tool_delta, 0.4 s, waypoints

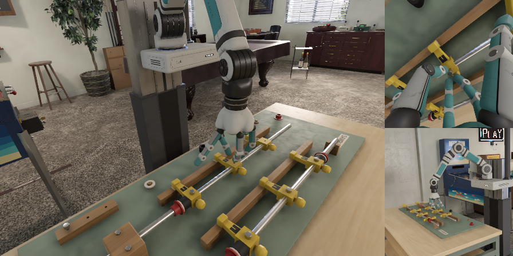R 100 357 500, 0 100 0, 67 0 -74, 18, tips 0 -16 146, 110 -36 131, 10 14 147, -10 14 146, -111 -36 131. Base. Camera 452, -3 47 88, 100 6 0

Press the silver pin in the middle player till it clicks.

R501499496500500500497t500502500i503499497m498498500r502498500l498499498 B500500500
